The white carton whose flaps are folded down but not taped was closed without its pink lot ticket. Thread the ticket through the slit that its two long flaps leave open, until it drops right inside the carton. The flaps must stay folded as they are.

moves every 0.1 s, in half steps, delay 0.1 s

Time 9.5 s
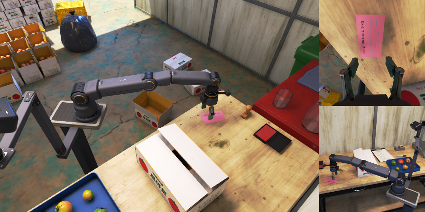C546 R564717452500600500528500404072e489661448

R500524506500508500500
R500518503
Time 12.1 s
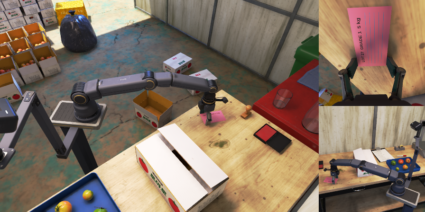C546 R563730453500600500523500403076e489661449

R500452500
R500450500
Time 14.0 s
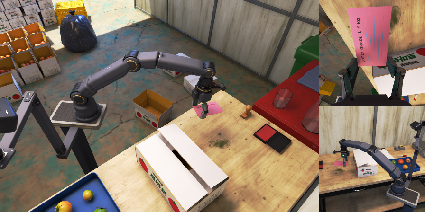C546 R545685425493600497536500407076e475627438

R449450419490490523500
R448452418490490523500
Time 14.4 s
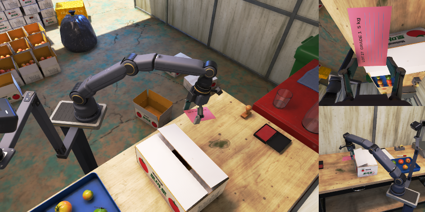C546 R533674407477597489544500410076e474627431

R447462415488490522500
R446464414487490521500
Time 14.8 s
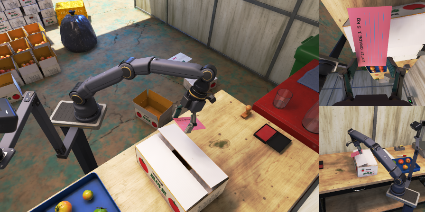C546 R522665388464591479551500414076e473627426

R446476408487488521500
R446486408485490519500
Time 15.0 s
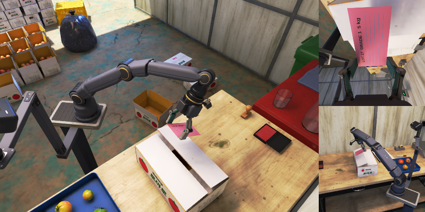C546 R516662377459587473554500416076e472627422

R448496408487490518500
R454514413489492515500
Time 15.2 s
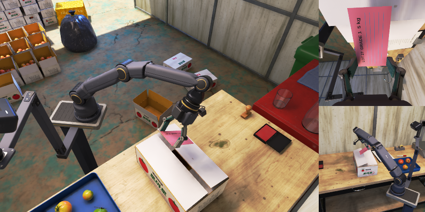C546 R510661367453582468557500418076e471626420

R461528424492496509500
R473538446
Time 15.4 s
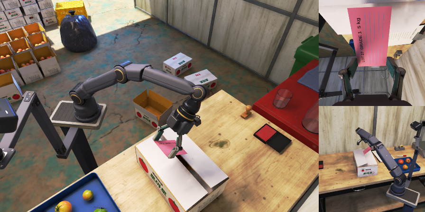C546 R505663358450579464559501419076e470625417

R487538470
R496526486499500501500
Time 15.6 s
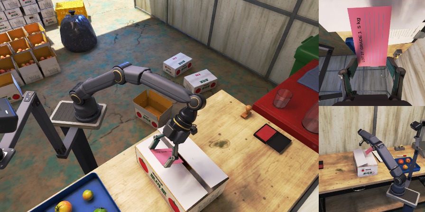C546 R502667353450578463560500420076e469625416

R500510497
R500502500
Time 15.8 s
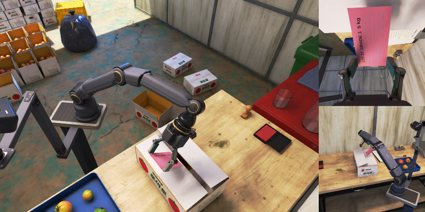C546 R502670352449577463559501420076e469626415

hold
hold
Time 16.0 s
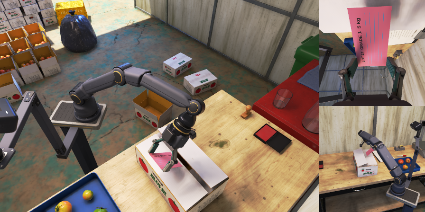C546 R502670352449577463560500420076e469626415

R502506510
R504514520
R514524526
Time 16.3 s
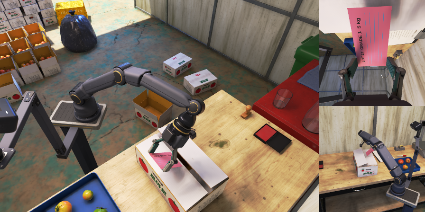C546 R502670352449578463560500420076e469625416

R526532528
R533536529
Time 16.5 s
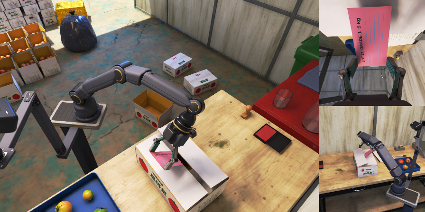C546 R503673355449577462560500420076e469625417

R536536529
R537536528
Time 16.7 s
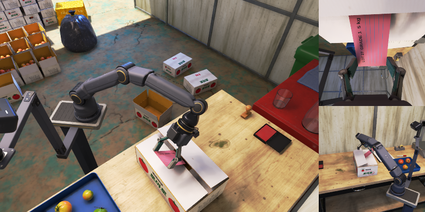C546 R506676358449577462559500420076e472628418

R535536526
R534534525
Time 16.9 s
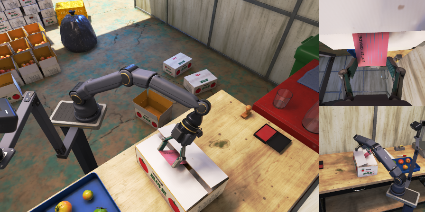C546 R510680361449577462560500420076e474631419

R532532524
R526526518
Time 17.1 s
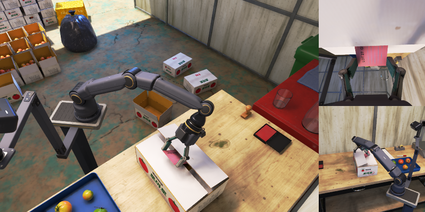C546 R514684364449577462559500420076e477635419

R516518512
R509510505
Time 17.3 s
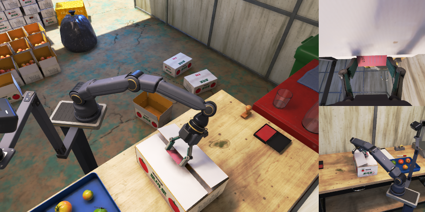C546 R517687366449577463560500420076e479639420

hold
hold
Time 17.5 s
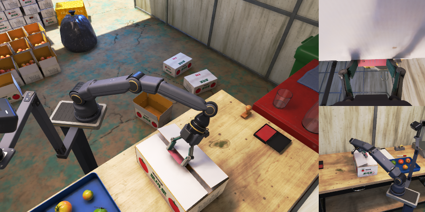C546 R518689367449577462560500420076e480640420

hold
R500500500500500500520
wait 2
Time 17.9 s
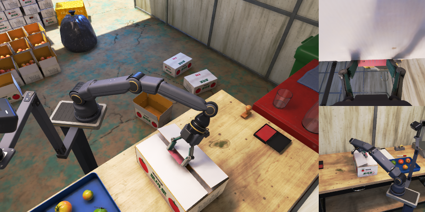C546 R519689367449578463560500420076e480640420

hold
hold
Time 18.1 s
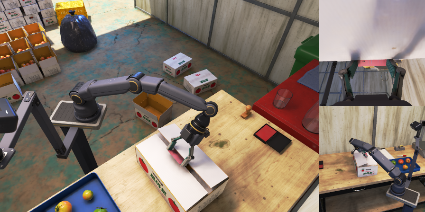C546 R519689367449578463560500420077e480640420

hold
hold
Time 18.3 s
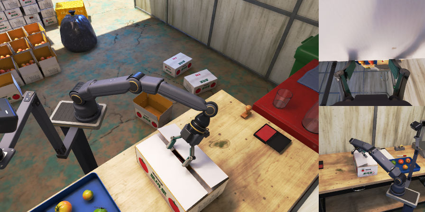C546 R519689367449578463560500420089e480640420

hold
R494494497
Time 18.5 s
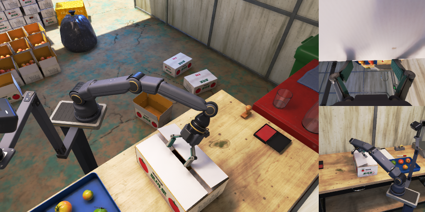C546 R519689367449578463560500420096e480640420

R485482492
R477468490
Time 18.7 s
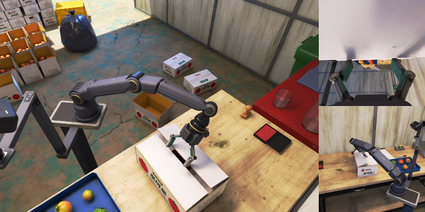C546 R518688367449577463560500420096e479639420

R466456490
R457448494
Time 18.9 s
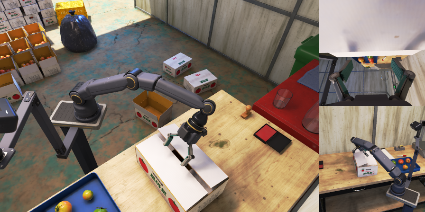C546 R516685366449577463560500420096e478636420

R453442498
R456444501
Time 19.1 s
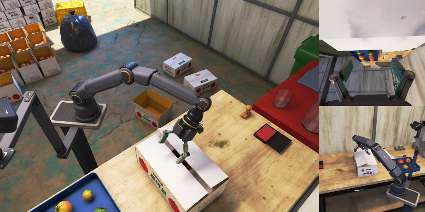C546 R510678365449578463560500420096e474629421

R460452502500500500500
R469464504
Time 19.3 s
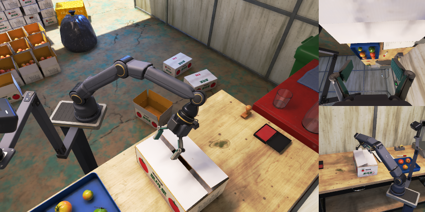C546 R505672365450578462560500420096e469623422

R479474503
R487484502
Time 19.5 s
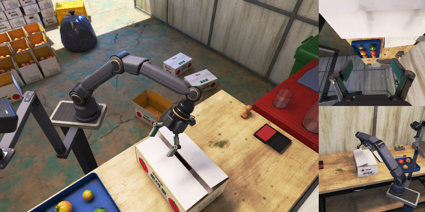C546 R502668366450578462560500420096e466619424

hold
hold
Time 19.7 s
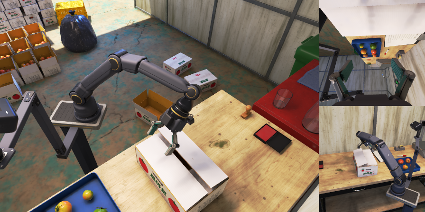C546 R501667366450578462560500420096e465618424

R500500500
hold
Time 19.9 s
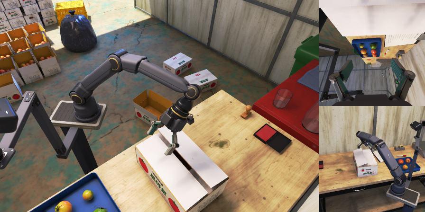C546 R501667366450578463560500420096e465617424

hold
hold
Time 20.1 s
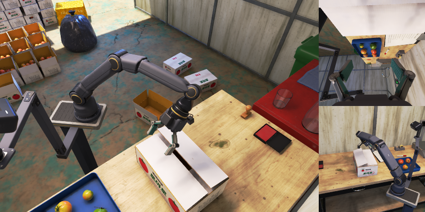C546 R501667366449578463560500420096e465618424

hold
hold
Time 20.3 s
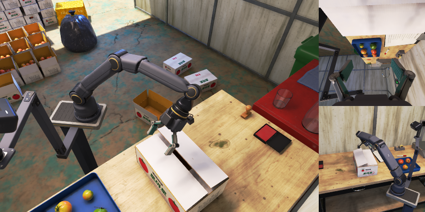C546 R501667366449578463560500420096e465618424

hold
hold
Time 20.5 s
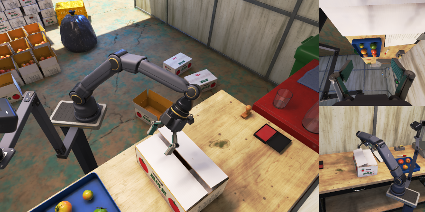C546 R501667366449578463560500420096e465618424

done
